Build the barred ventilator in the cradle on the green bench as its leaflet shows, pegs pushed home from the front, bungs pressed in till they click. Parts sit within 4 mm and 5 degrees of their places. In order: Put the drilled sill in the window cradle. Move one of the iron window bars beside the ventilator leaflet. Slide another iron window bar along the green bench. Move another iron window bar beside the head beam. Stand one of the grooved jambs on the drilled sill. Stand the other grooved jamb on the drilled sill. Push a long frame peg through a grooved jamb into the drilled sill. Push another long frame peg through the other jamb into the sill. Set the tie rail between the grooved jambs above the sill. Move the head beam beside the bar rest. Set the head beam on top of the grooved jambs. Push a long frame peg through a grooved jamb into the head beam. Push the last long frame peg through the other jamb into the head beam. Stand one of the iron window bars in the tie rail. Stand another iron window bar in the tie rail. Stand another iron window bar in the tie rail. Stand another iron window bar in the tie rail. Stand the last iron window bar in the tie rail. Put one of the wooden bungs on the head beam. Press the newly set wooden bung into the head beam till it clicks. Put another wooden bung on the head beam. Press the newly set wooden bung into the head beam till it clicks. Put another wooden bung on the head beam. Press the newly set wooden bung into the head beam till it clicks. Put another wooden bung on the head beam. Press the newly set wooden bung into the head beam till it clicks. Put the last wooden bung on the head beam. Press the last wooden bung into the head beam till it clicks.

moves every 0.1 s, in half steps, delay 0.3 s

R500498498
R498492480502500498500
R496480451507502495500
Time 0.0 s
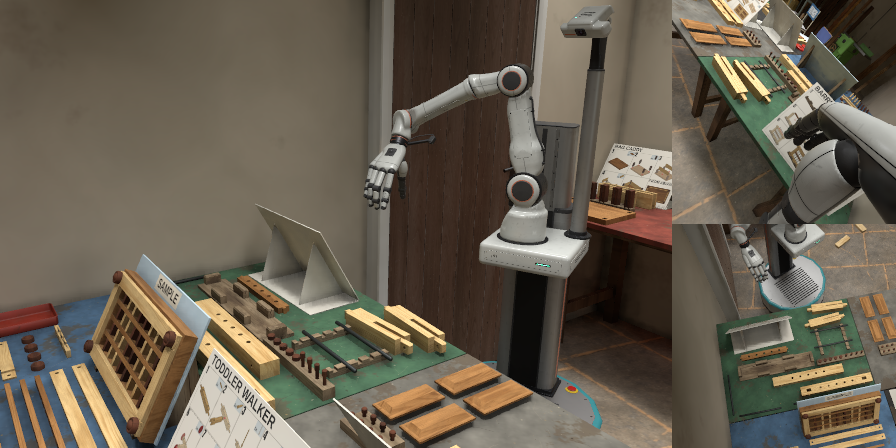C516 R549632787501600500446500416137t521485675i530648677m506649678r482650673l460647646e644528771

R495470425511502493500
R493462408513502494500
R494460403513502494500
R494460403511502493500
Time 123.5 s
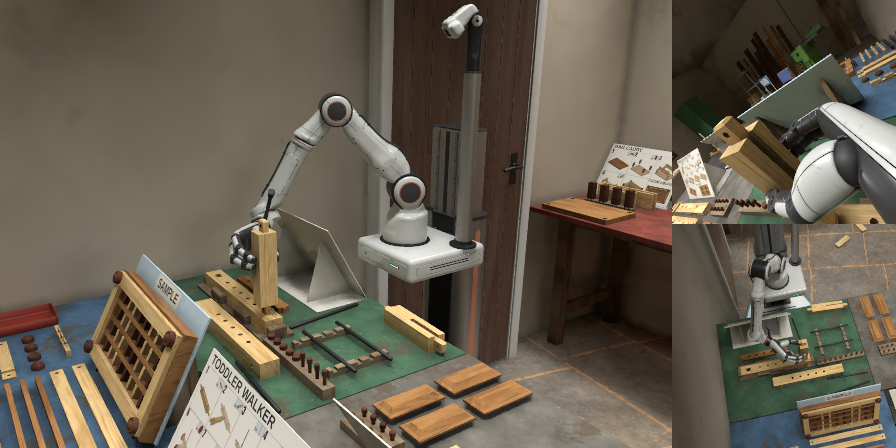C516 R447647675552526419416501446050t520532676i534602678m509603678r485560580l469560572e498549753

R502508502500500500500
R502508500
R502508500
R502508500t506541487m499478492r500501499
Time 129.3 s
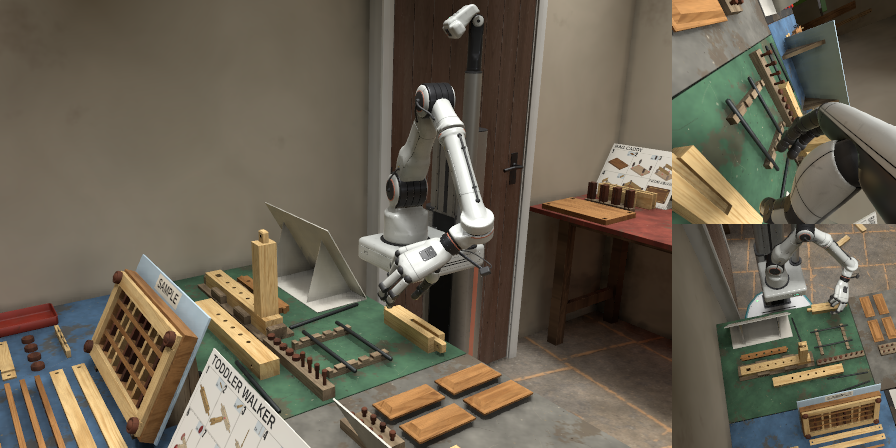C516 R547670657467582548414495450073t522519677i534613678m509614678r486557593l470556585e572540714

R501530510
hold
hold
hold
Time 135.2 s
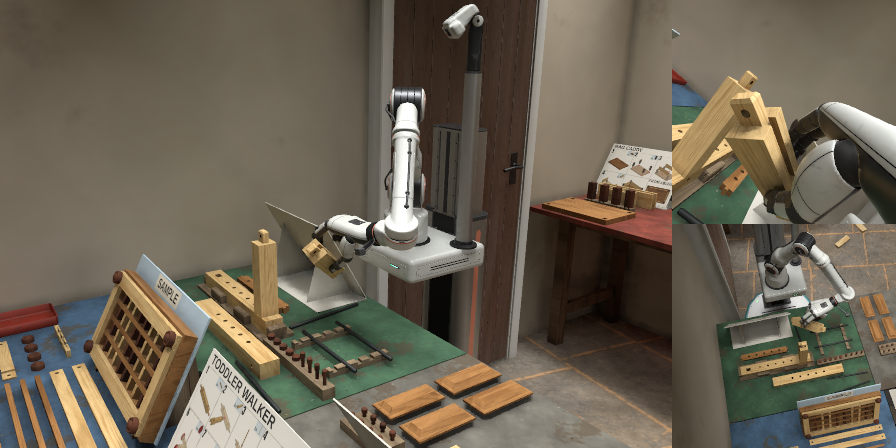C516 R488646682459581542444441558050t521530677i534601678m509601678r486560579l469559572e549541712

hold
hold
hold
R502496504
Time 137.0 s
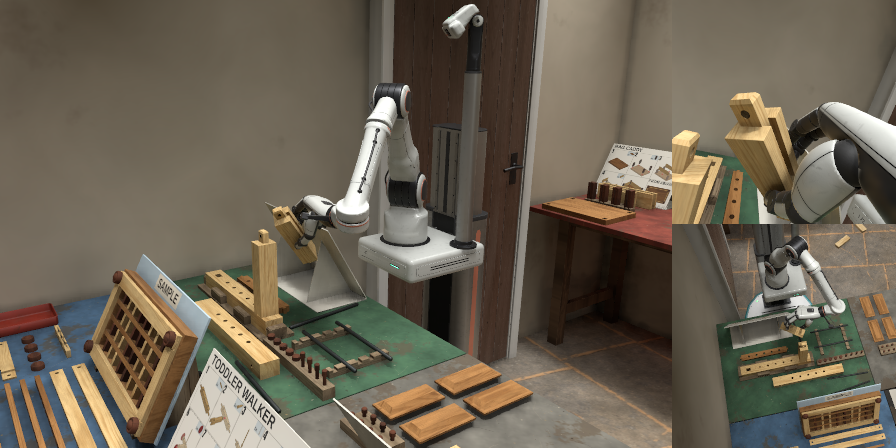C516 R468635700454577544486445582050t521530676i534601678m509601678r486560579l469559572e539539718

R435490551490528519500
R431494550490528519500
R427496550492528519500
R425500549492530519500
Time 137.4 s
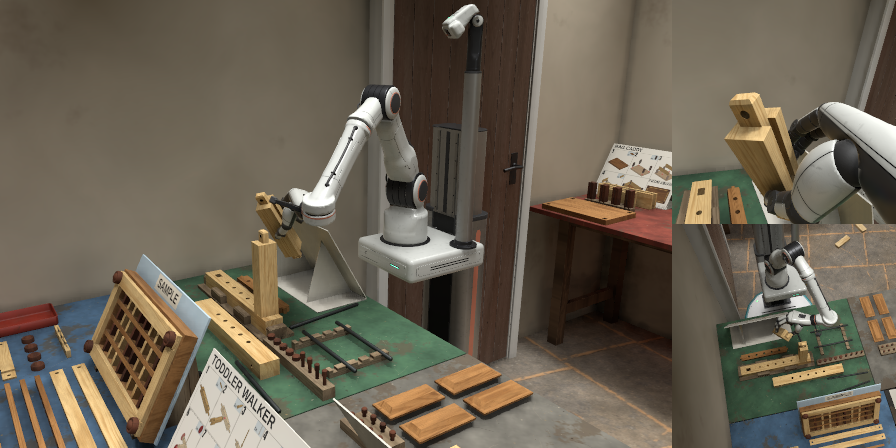C516 R455632711454574549514451586050t521530676i534601678m509601678r486560579l469559572e530540720

R425502549490530519500
R423504549490528519500
R426506547490526519500
R424508547489526521500
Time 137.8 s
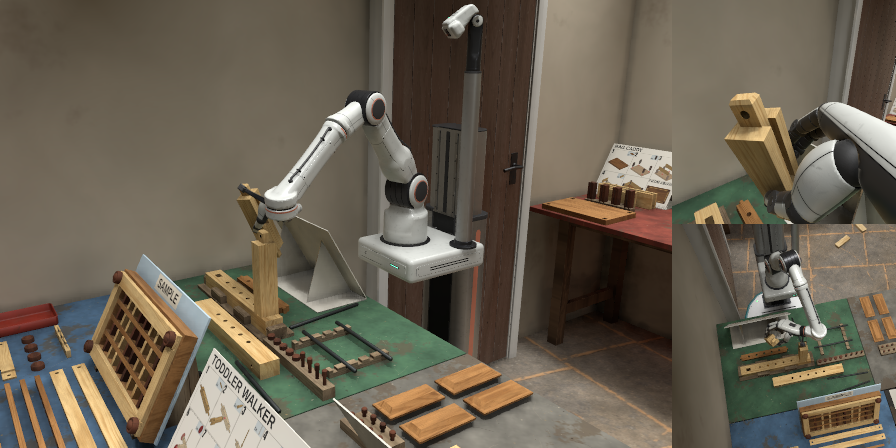C516 R437632723456571555543463582049t520530676i534601678m509601678r486560579l469559572e516547721

R426510545489526521500
R426514547489526523500
R428520548491524523500
R434530548491524521500
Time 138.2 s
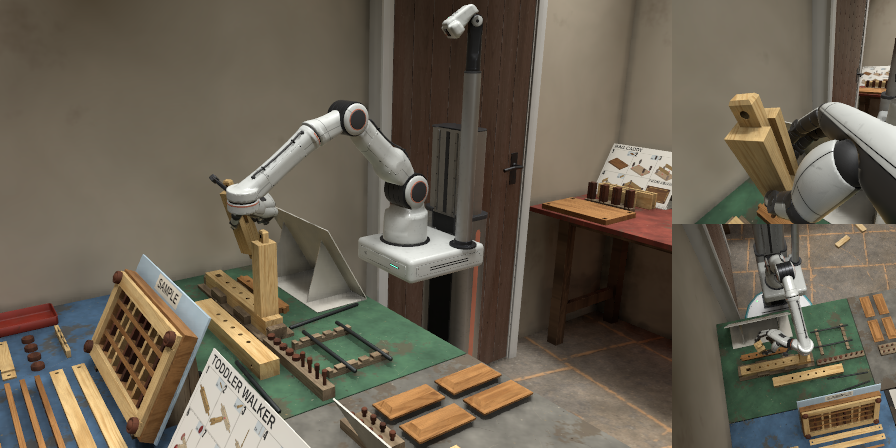C516 R420634733459570559564477573049t520530676i534601678m509601678r486560579l469559572e503555723

R442538543490522519500
R460542531492514515500t505542487i497479495r499501500
R478538517497506510500
R491522505
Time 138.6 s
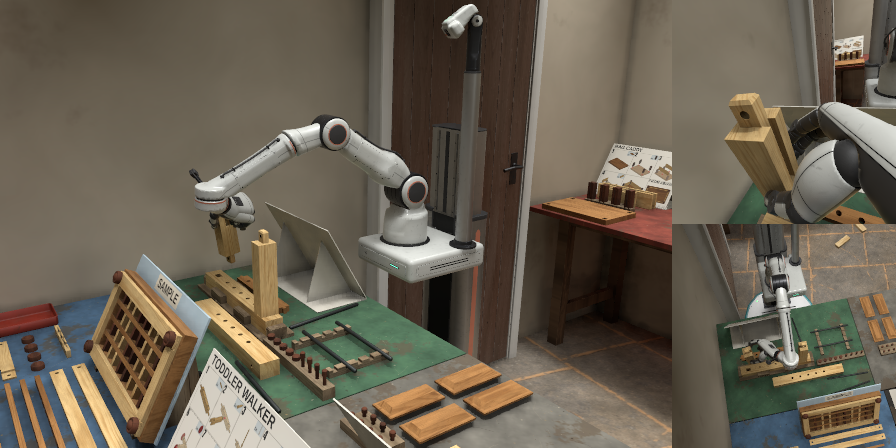C516 R405640744461568563581492558049t520530676i534601678m509601678r486560579l469559572e490568726

R500504498
hold
R504496498498498502500
hold
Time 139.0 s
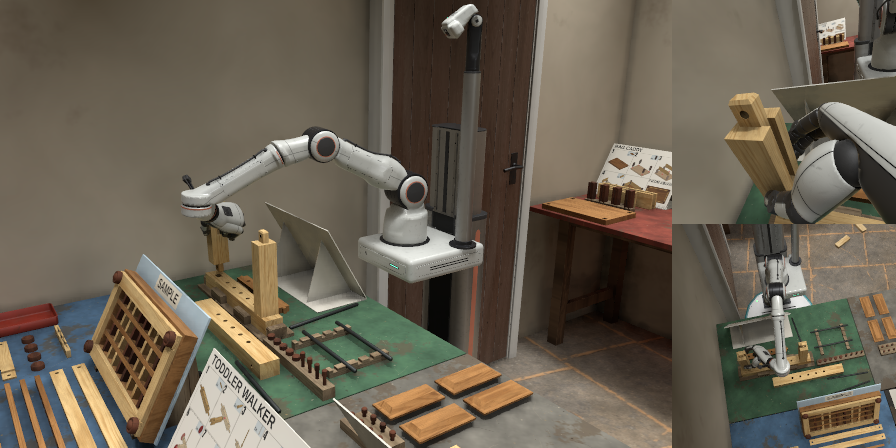C516 R400648748462567564585498553049t520530676i533601678m509601678r485560580l469559572e486573727

hold
hold
R502496500
R502496498
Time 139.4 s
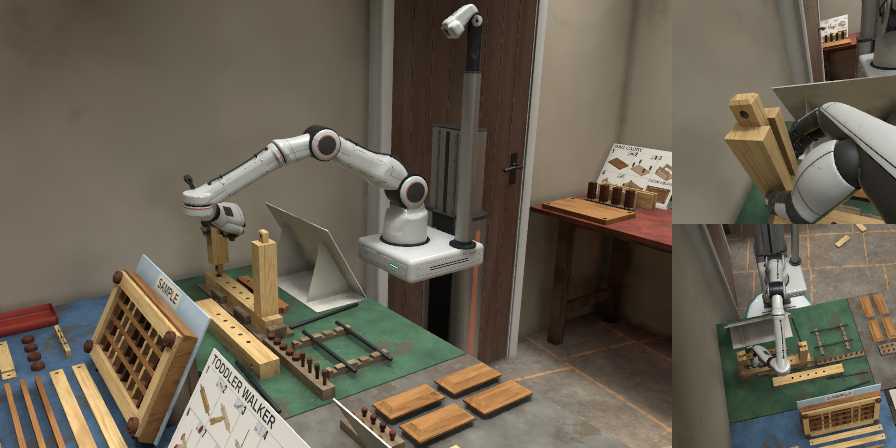C516 R400648748460567563584499554049t520530676i533601678m509601678r485560580l469559572e487571727

hold
hold
R504496500
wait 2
R502498500
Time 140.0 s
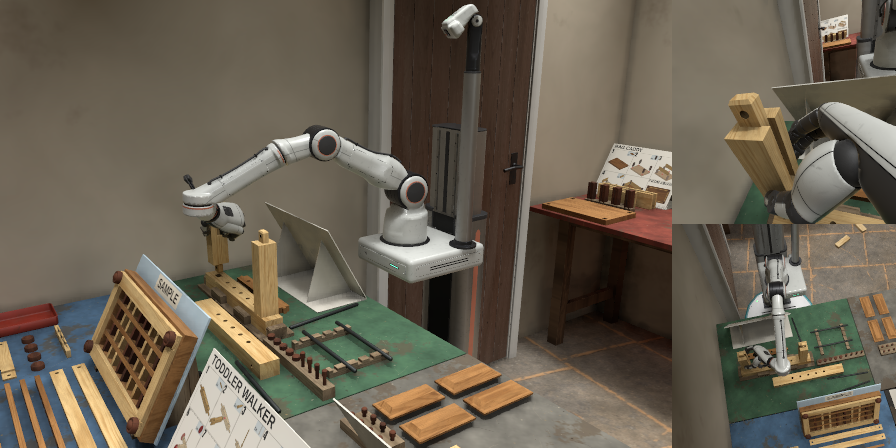C516 R400647747460567563584499554049t520530676i533601678m509601678r485560580l469559572e487571727

R500504500
R500508500500500502500
R502508500500502504500
R502508498
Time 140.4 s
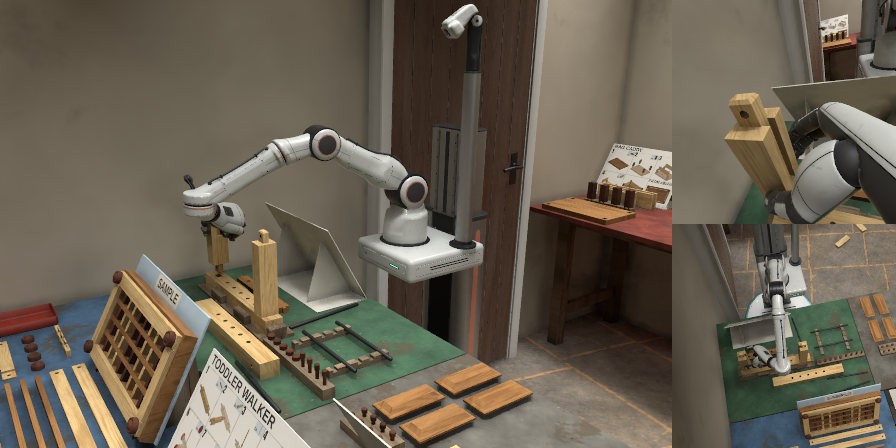C516 R400648747460567563584499554049t520530676i533601678m509601678r485560580l469559572e487571727

R502506500
R502506500
R502506500
R502508500
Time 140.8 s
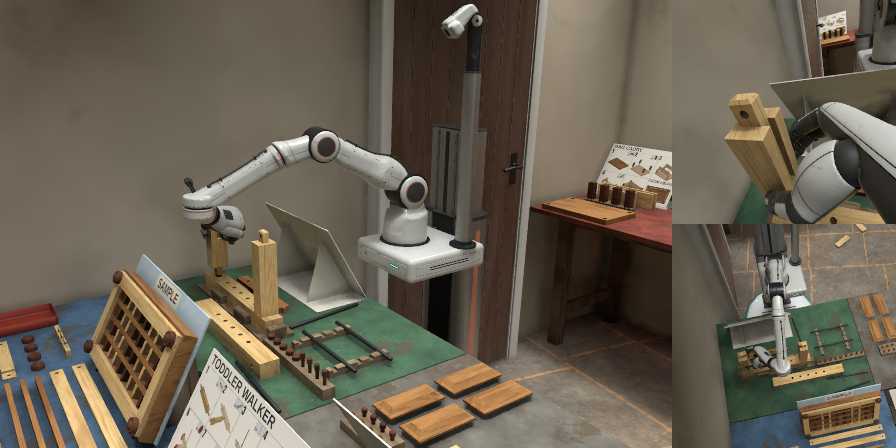C516 R400650747460566563585501553049t520530676i533601678m509601678r485560580l469559572e487572726

R502508500
R504508500
R504506500
R502506500
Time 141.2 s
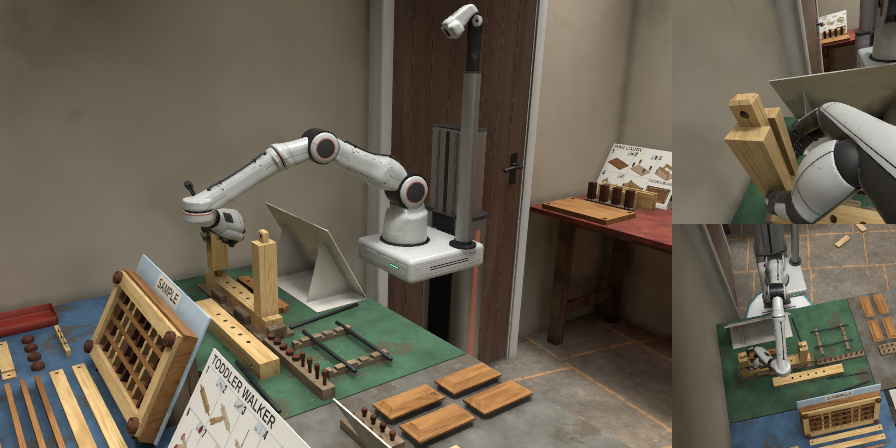C516 R400653747460566563585501553049t520530676i533601678m509601678r485560580l469559572e486573726

R502506500
R502508500
R502508500
R502508500t506542487m499480494
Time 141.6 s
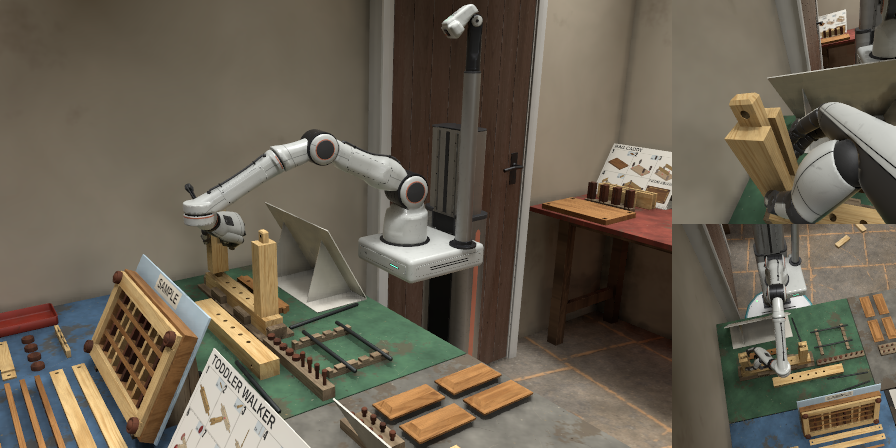C516 R400655747460566563585501553049t520530676i533601678m509601678r485560580l469559572e486574726

R502506500
R502506500
R502506500
R502506500
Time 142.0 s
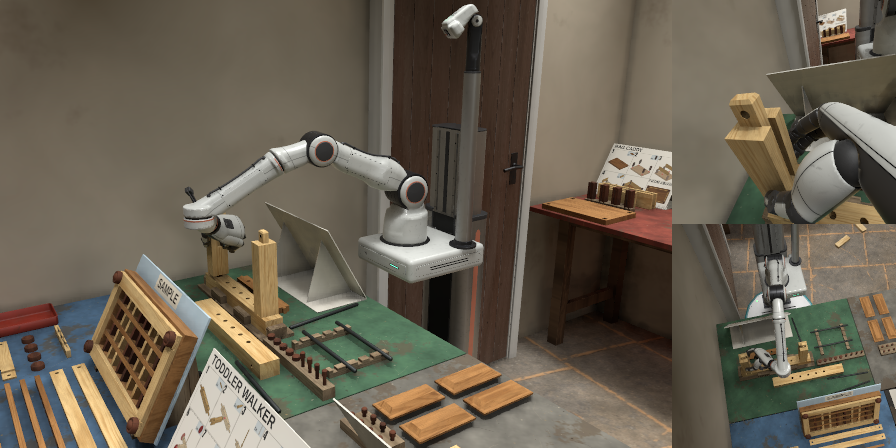C516 R400657747460566563585501553050t520531676i533601678m508601678r485560580l469559572e485576726

R502506500
R502506500
hold
R504502500
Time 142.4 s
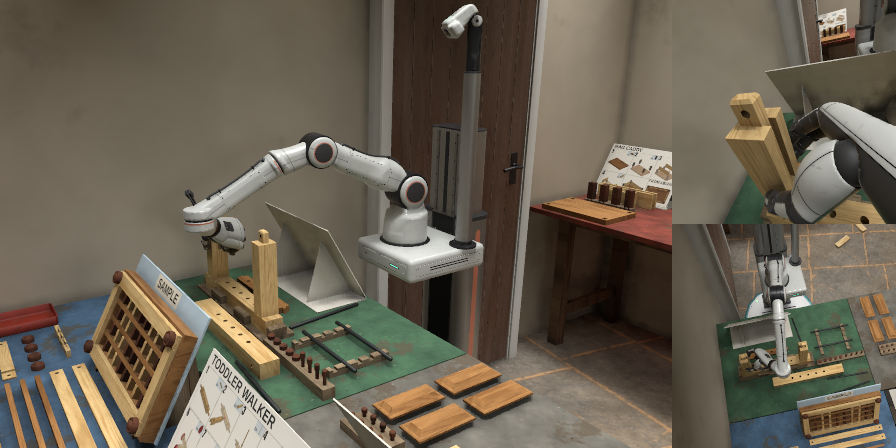C516 R400659747460566563585501553050t520531676i533601678m508601678r485560580l469559572e485577726

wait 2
Rt503522495i499489497m500489497
Rt499500500i500499500m500499500
Rt500499500i500501500m500501500
Rt500499500i500502500m500502500
Rt500499500i500502500m500502500
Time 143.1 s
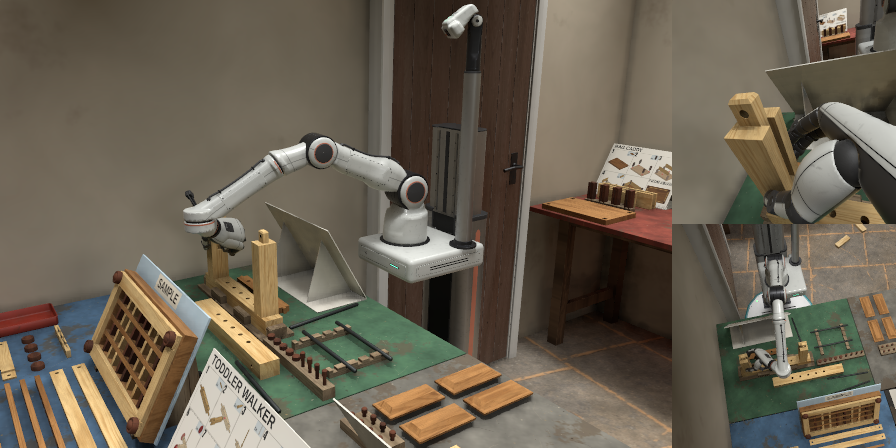C516 R400660747460566563584500554051t521530677i534601678m509601678r485560580l469559572e485577725

R502496500t500499500i500503500m500502500
R507474493t500493500i500507500m500507500r500500504l501498504
R516452482t500495500i500505500m500505500r500498505
R530448467498500500500t500497500r501495506l501498508
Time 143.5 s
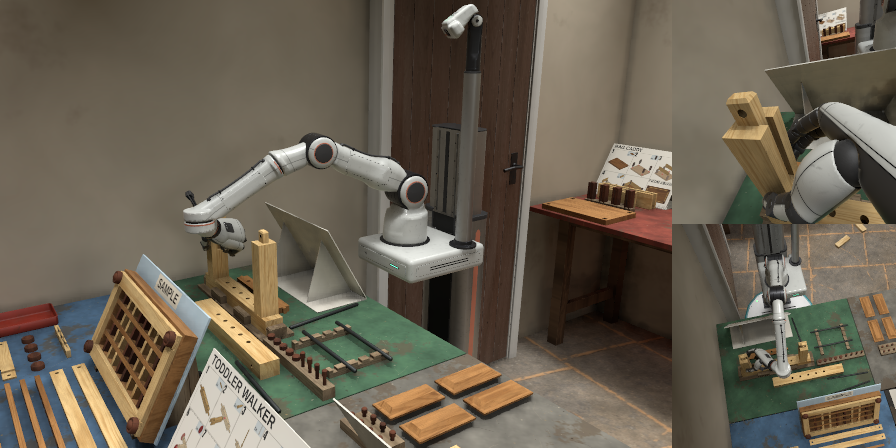C516 R400660747460566563584501553056t521527677i534604678m509604678r485560580l469559572e485577725

R540458456497500496500t500501500r500498507l500499505
R546472449493500493500r500500506l500500504
R547480445487500490500r500501505l501500502
R536480454482498486500r500500503l501500502
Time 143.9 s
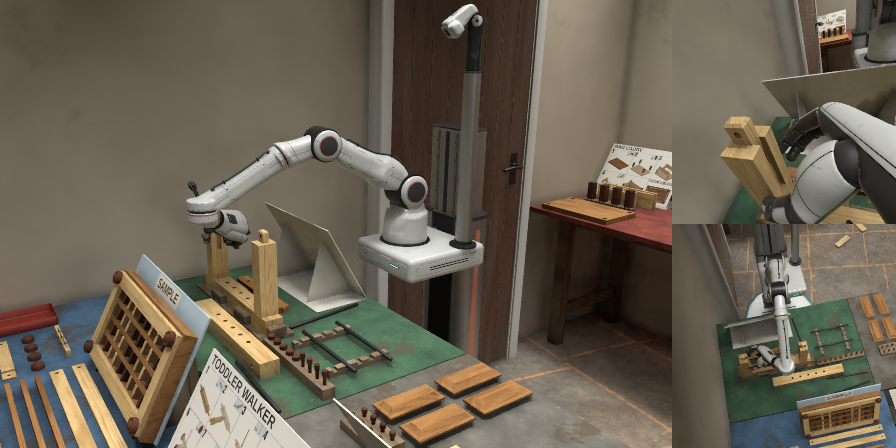C516 R404651741460567562584501554066t521522677i534609678m509609678r486557586l469556579e488572725

R523478462476498483500r500500503l501500502
R518478472474498483500l500499502
R515480478478498485500r500500501
R510486487487498492500l501499501
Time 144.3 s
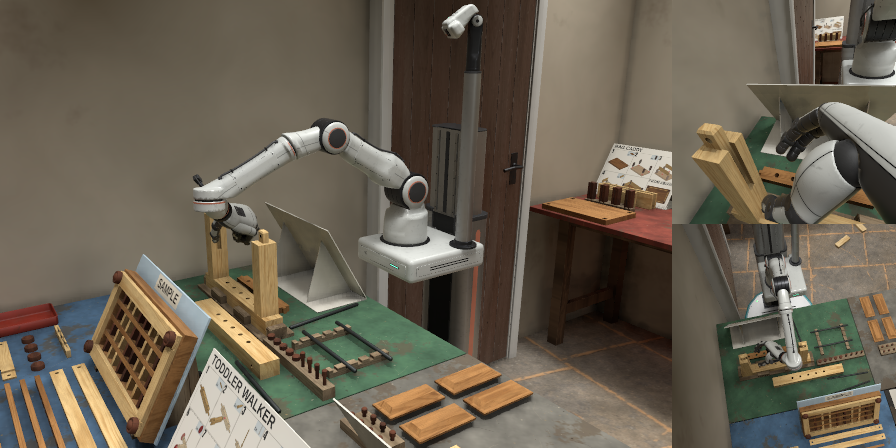C516 R413647730465577553583500555065t521523677i534609678m509609678r486557592l469556583e494565722

R504496497
R502500500498500500500
hold
hold
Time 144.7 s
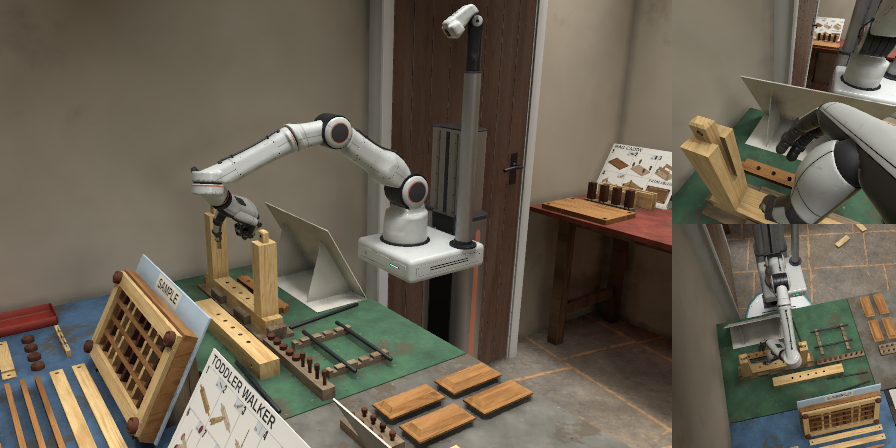C516 R416644725471586542582500557065t521523677i534609678m509609678r486557594l470555585e496562724

hold
hold
R502498504
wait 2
R502500502
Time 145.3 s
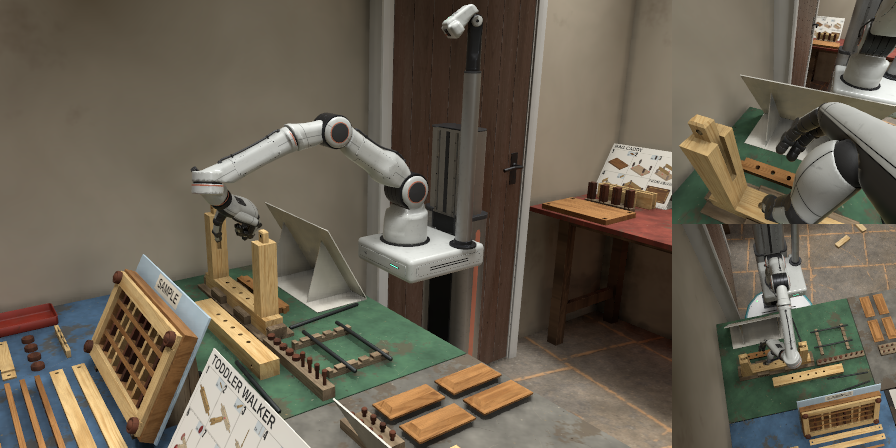C516 R416644724471586541583501556065t521523677i534609678m509609678r486557594l470555585e496562724

hold
hold
Rt500499500i499502500m500499499
Rt500491501i497512502m499486493
Rt500477502i493525502m498467472
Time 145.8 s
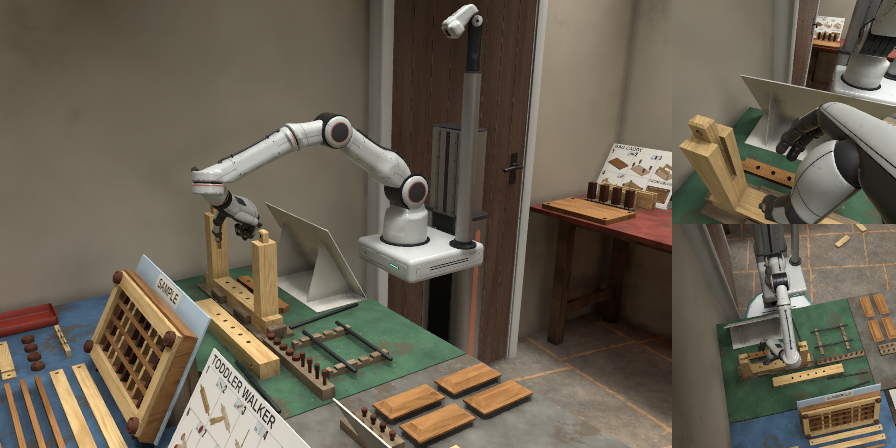C516 R416645725471586542583501556065t521523677i534609678m509609678r486557594l470555585e496561725

Rt501472500i493532498m499459447
Rt501473497i492522497m501472443
Rt500484497i494512497m502489462
Rm501499485
Rm500500495
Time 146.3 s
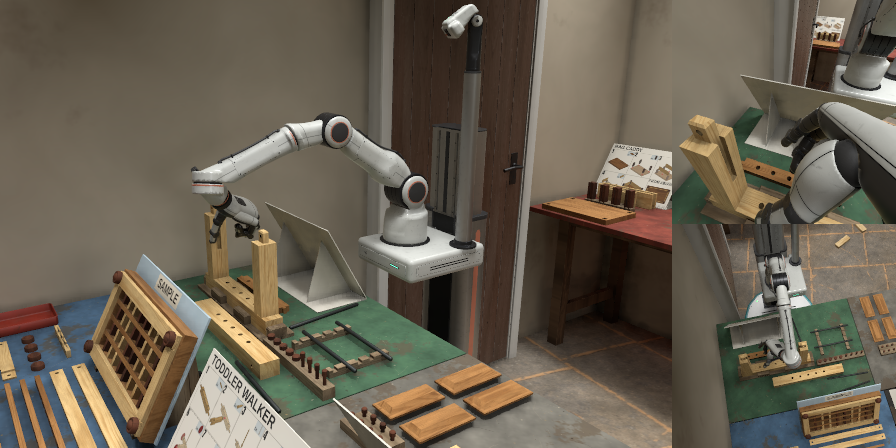C516 R416645725471586542583501556083t521500679i527636680m507572644r486557594l470555585e496561725

Ri500501500m500500498
hold
hold
R500502502
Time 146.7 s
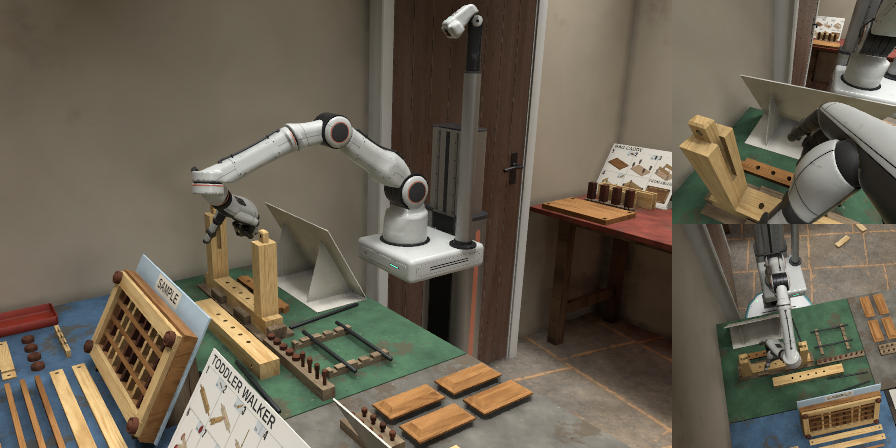C516 R416645725471586542583501556099t521485675i521648676m509562607r486557594l470555585e496561725

R500512502e498516498
R502526500e498530498
R502538500e500540498
R502546502e498544498
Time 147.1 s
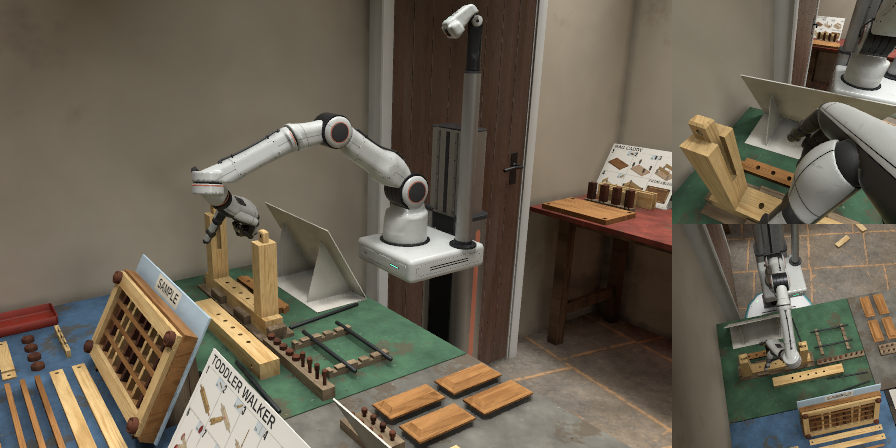C516 R416645725471586542583501556099t521485675i521647677m509562605r486557594l470555585e496562725

R502550502e498546498
R502544502e498544498
R502538500e500542500
R502536500e500542500
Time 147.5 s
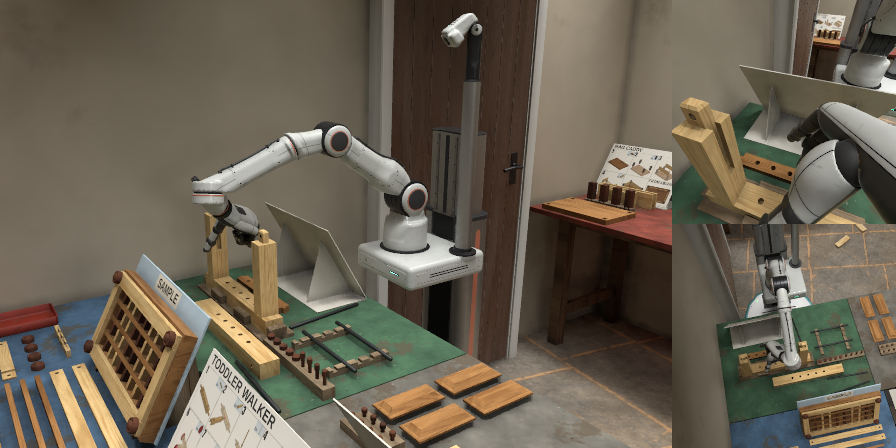C516 R416653725471586542583501556099t521485675i521647677m509562605r486557594l470555585e495569724

R502538502e498542500
R502540502e498544500
R502540502e498544500
R502542500e498546498
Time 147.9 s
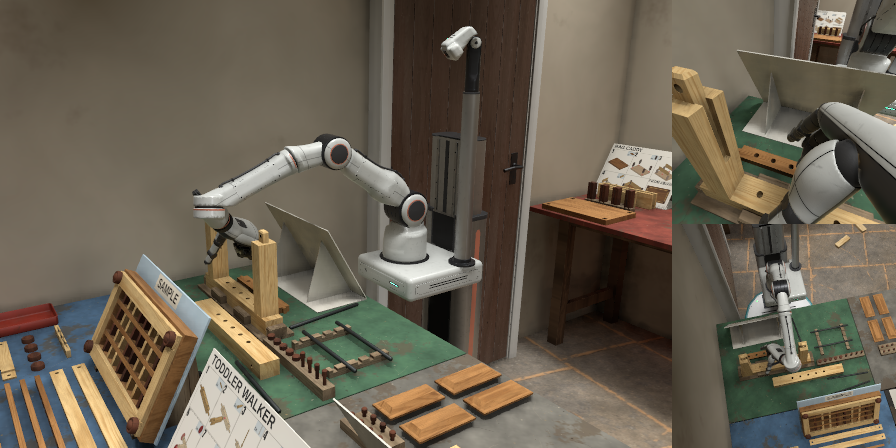C516 R416663725471586542583501556099t521485675i521647677m509562605r486557594l470555585e495579724

R502540500e498544500
R502532502e500542500
R502520502e502532500
hold
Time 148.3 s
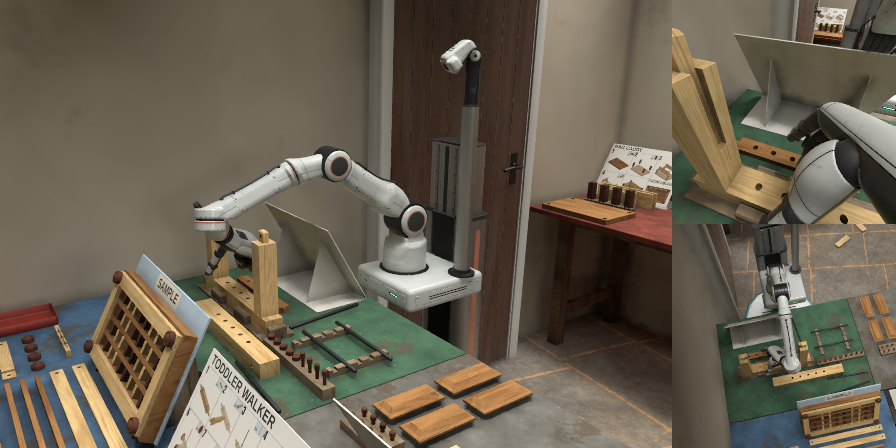C516 R416672725471586542583501556099t521485675i521647677m509562605r486557594l470555585e495588724

hold
hold
hold
hold
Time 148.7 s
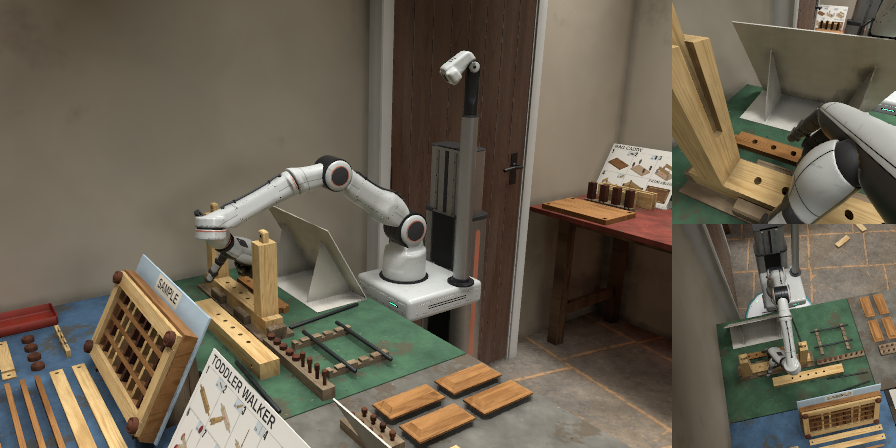C516 R416677725471586542583501556099t521485675i521647677m509562605r486557594l470555585e496594725

hold
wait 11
R531484496491502495500t500510501i500494501
R560468489481506490500t500516501i500488501
R574454487477508489500t500515500i500489500
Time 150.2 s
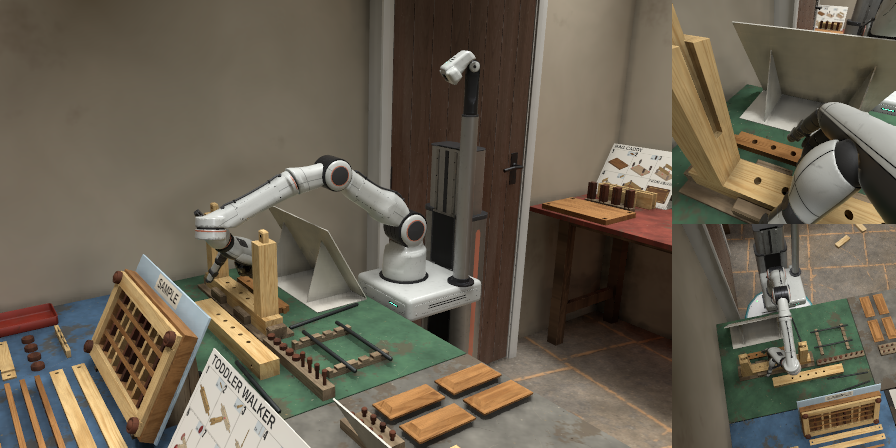C516 R416677725471586542583501556099t521485675i521647677m509562605r486557594l470555585e496594725

R580454486475508487500t500512500i500493499
R583456482473510487500t500512500i500492499
R583458478471512486500t500514500i500488500
R582466472473512489500t500512500i500488500
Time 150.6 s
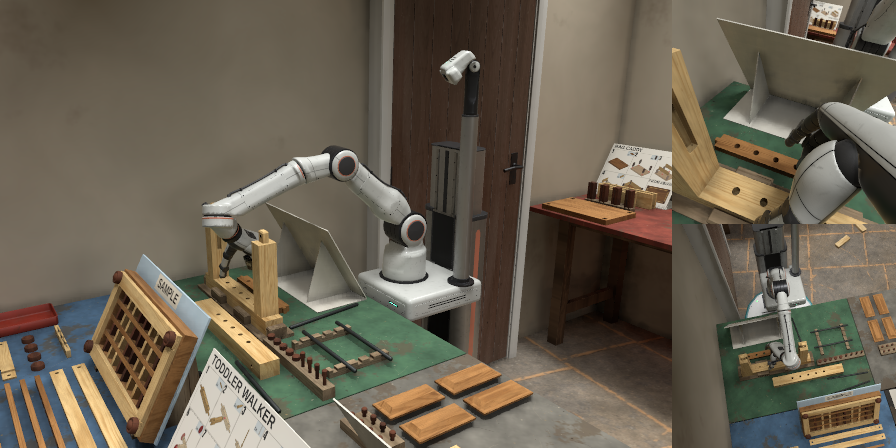C516 R426672722477592533584502554077t522500676i521634679m509562605r486557594l470555585e502586728

R581474464475512489500t500510497i500487498
R580482455475512489500t500509492i500488492
R577488451475510489500t501510484i501488484
R575492445477510491500t500506488i502489482
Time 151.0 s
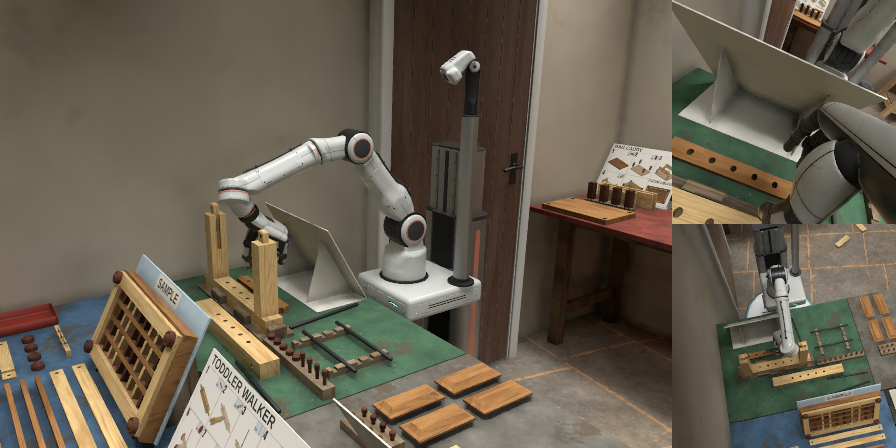C516 R445664716486598515588506546054t522516676i521621678m509562605r486557594l470555585e514574735

R574496440477512491500t500503491i502490488
R568500436477512491500t501506493i501490496
R563500431477512491500t502512494i500494499
R555502426475512491500i501495500
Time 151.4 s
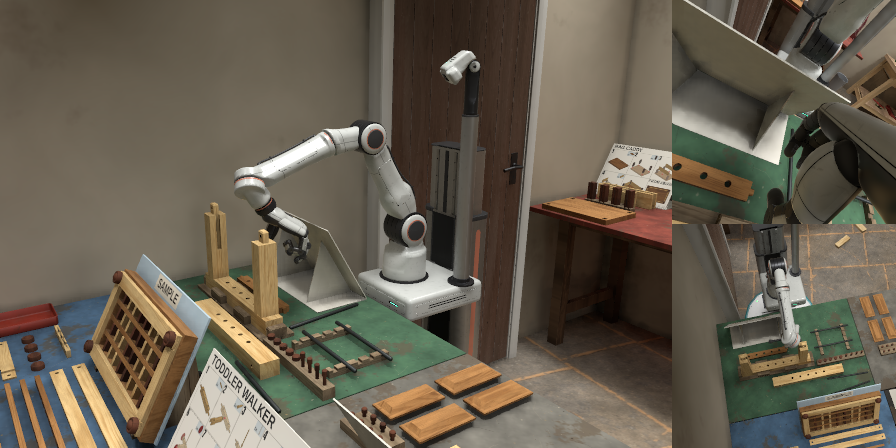C516 R461661704492600499592508538032t522529662i523602661m509562605r486557594l470555585e524568739

R550502423473512493500t501506499
R542502420472512495500i500497500
R538502416472514495500
R533504413472512495500t500497500
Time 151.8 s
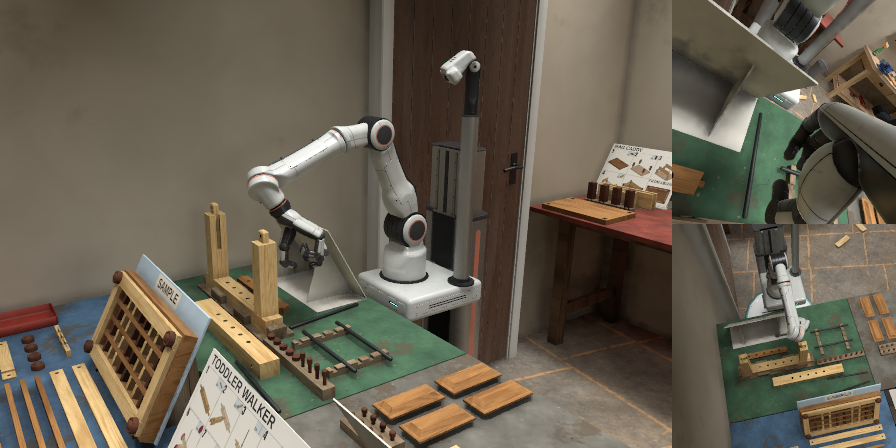C516 R475662688496599484596508528017t524540654i524593657m509562605r486557594l470555585e529566740

R530506415472512497500t500501499i501496498m500500499r500500498l500500499
R529508415472512499500t500501500i500499499m500500501r500500499l500501500
R527508415472510501500m500500501r500500501
R527510415470510500500t500501501r500500501l500500501
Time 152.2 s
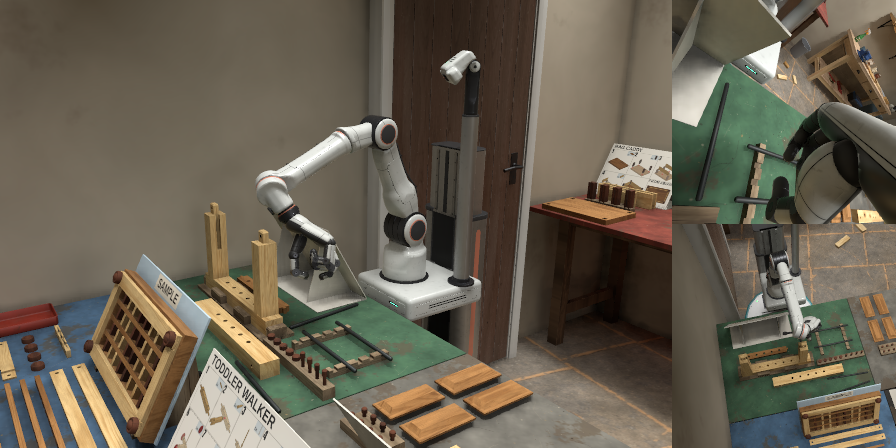C516 R483663669497594467598509517014t524541654i524591657m509562605r486557594l470555585e531565740

R527514415470512500500i500501501
R525514414470512500500
R525516414470512500500
R523516414470512500500
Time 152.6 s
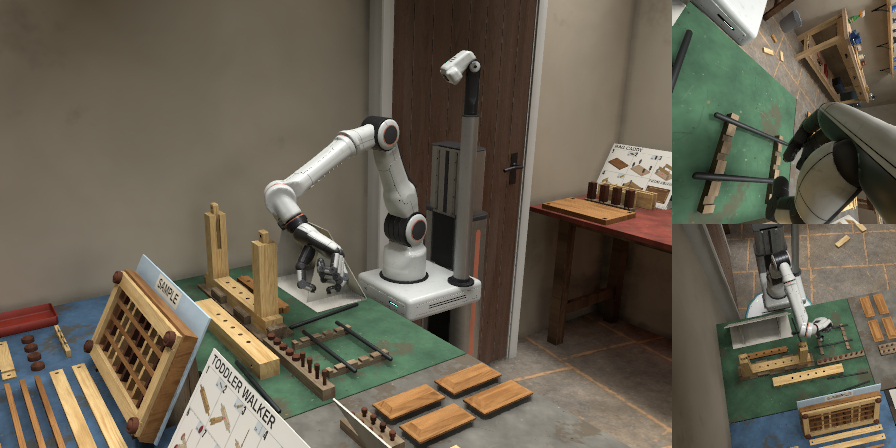C516 R489665649494587451599510506013t524542654i525590656m509562606r486557594l470556585e532566738

R521518414470512500500
R517518411468510498500
R511516411466510496500
R502518414466510496500
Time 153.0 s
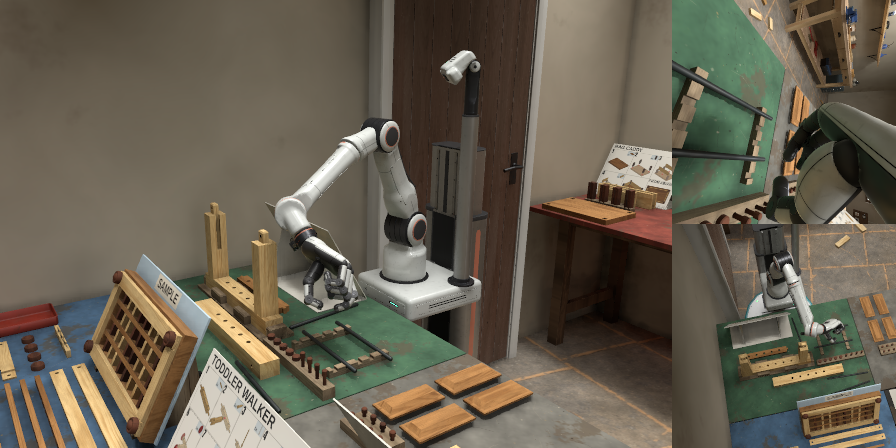C516 R494668629489576436599510495012t524543655i525591657m509562606r486557594l469555585e532567734

R498520415466508496500
R492524416466508498500
R487532422470508498500
R487536442478506499500
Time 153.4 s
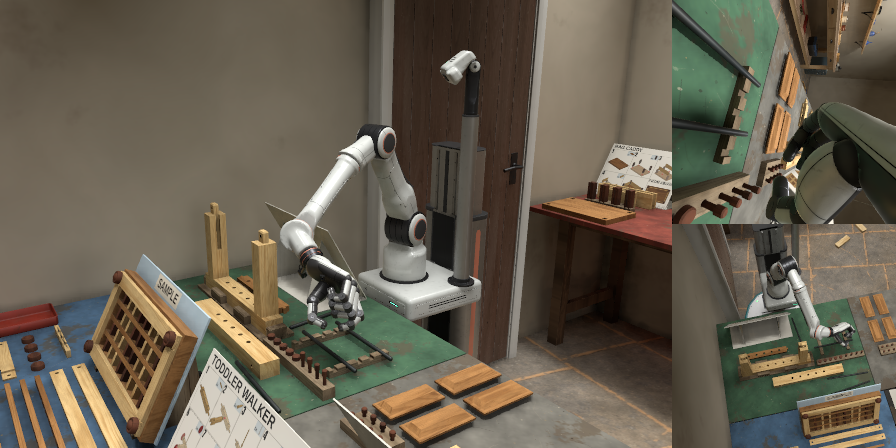C516 R496672608485561422599505485012t524543655i525591657m509562606r486557594l469555585e528571726

R490534463486504500500
R496520481
hold
hold
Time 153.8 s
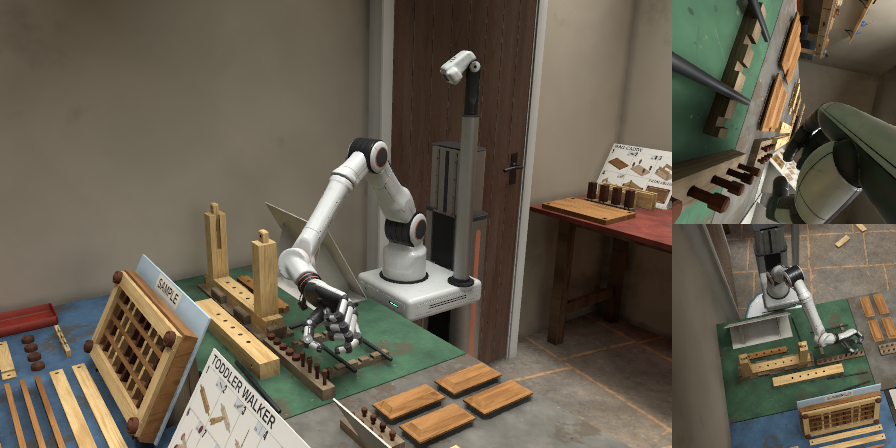C516 R493678590482546413598500480012t524543655i525591657m509562606r486557594l469555585e522580715

hold
hold
hold
R500498500
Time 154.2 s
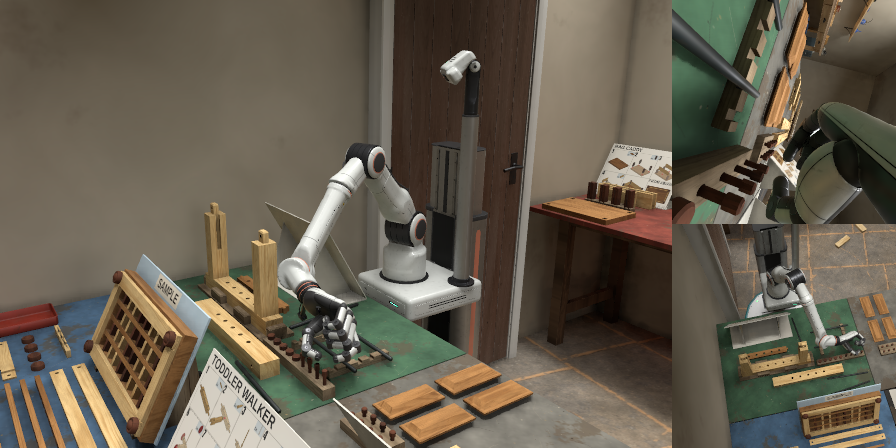C516 R492681588481543412598500479012t524543655i525591657m509562606r486557594l469555585e520582712

hold
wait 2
R497514494
R494530483
R496534481
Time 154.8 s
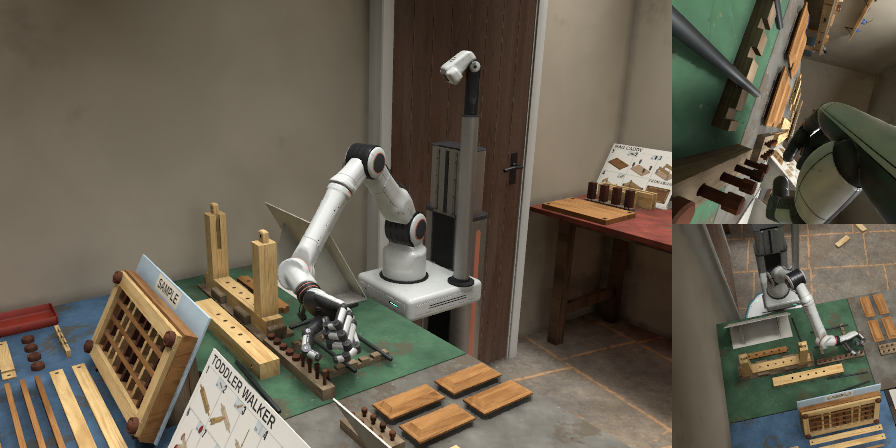C516 R492681588481543412598500479012t524543655i525591657m509562606r486557594l469555585e520583712

R497522488
R498510496
hold
hold
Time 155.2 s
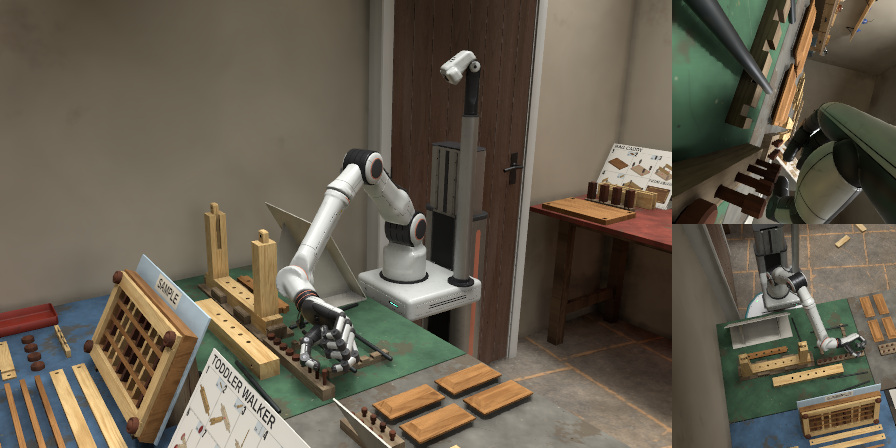C516 R491687584481543412598500479012t524543655i525591657m509562606r486557594l469555585e518588708

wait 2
Rt500503500i500497500
Rt500505500i500495500
Ri500494500
Rt500503500i501494500
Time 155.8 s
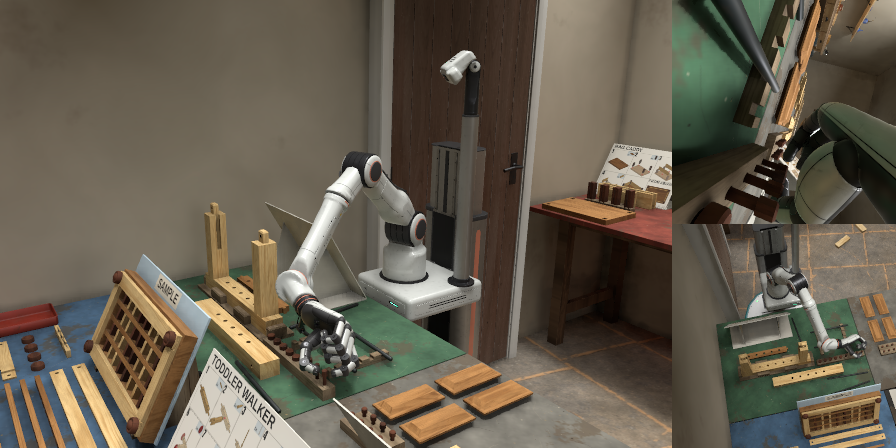C516 R491688583481543412598500479012t524543655i525591657m509562606r486557594l469555585e518588707

Rt500502500i501494500
Rt500502500i501494500
Rt500503500i500494500
R500498502t500500499i500498498
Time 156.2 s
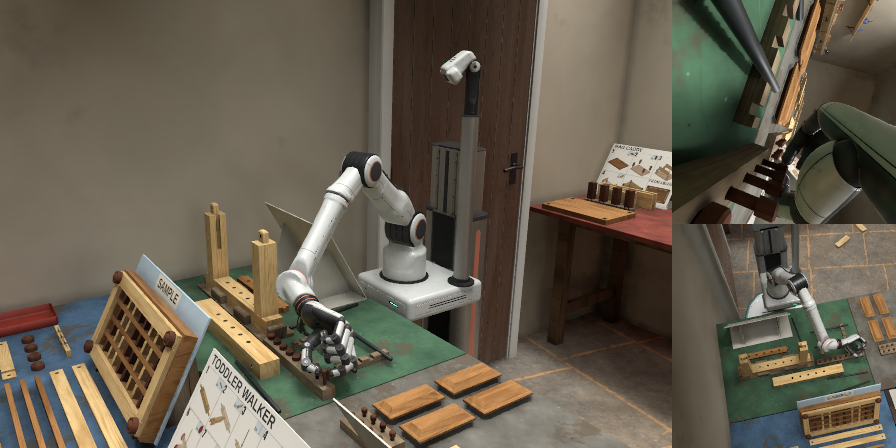C516 R491688583481543412598500479004t524548655i526584657m509562606r486557594l469555585e518588707

Rt501503498i501497497m500500497r500500497l501500498
Rt501506497i501495496m500499495r500500496l501501496
R500496502t501506497r500500496
R500486502t501507497i501494498m500500495r500500496l501501496
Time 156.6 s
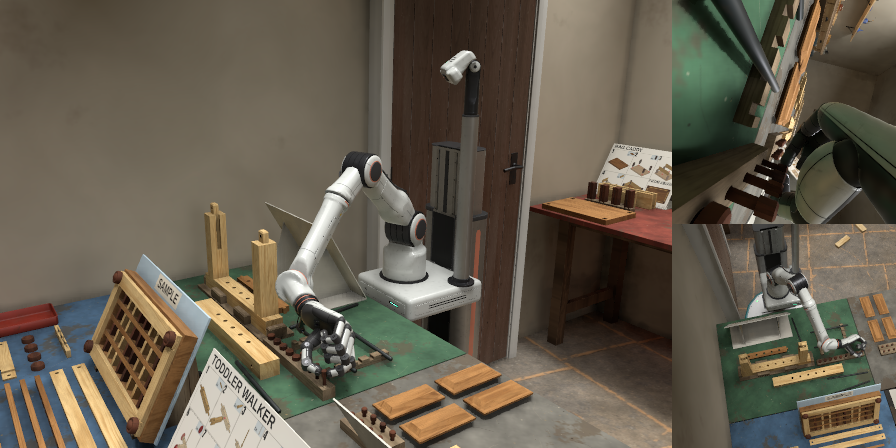C516 R491688583481543412598500479002t524548655i526580657m509562605r486557594l470555585e518588707

R502474502m500500495r500500496l501501497
R502462504m500500496r500500496l501501497
R502456502m500500496r500501496l500501497
R502438502500498502500m500500496r500501496l500500497
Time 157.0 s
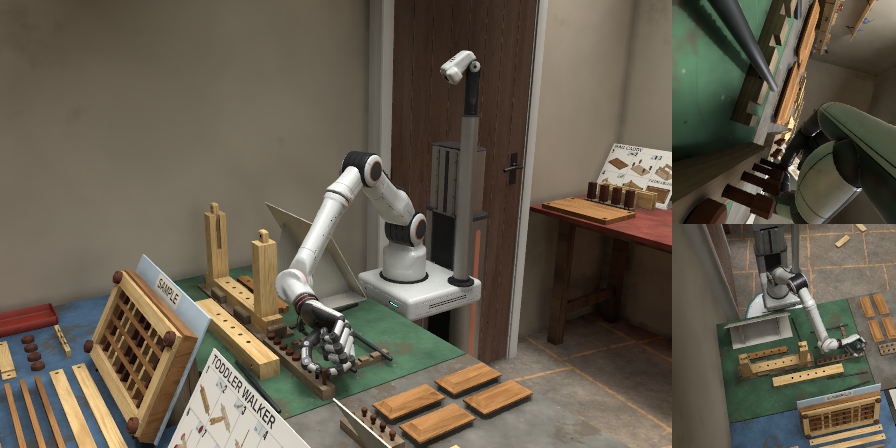C516 R491686583481543412598500479000t525550654i526580656m509561599r486557588l470557580e518588708

R508426503502494504500m500500496r499501496l500501497
R517434506507484509500m500501497r499501497l500501497
R525452511512476516500
R522472519516474520500m500502498r500502498l500501498
